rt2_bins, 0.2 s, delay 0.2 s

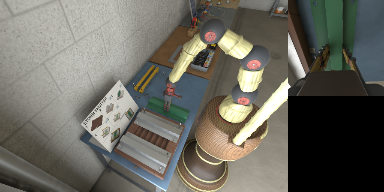R 451 16 831, -1 0 -100, -1 -100 0, 48. Base. Camera 226 769 1834, 34 -57 -75, -87 -49 -3

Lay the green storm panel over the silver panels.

0 127 147 167 128 128 128 180 128 128 128
